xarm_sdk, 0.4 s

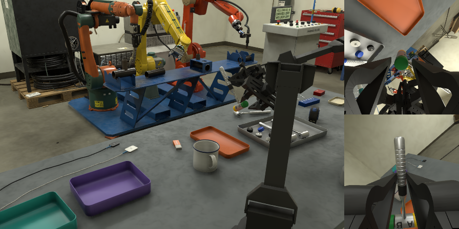R 495 2 226, 28 95 -10, 76 -29 -59, 15. L 402 22 166, 74 -21 -63, 64 52 57, 37. Camera -165 997 582, 64 -66 -39, -72 -70 1
right.set_servo_cartesian([495.4, 1.7, 225.8, -99.5, -53.5, -8.9])
right.set_gripper_position(198)
left.set_servo_cartesian([401.9, 21.9, 165.8, 138.0, 31.3, 104.0])
left.set_gripper_position(472)

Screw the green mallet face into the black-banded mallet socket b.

right.set_servo_cartesian([495.6, 1.5, 225.7, -99.5, -53.5, -8.9])
right.set_gripper_position(68)
left.set_servo_cartesian([403.4, 18.7, 164.6, 186.4, 50.4, 170.3])
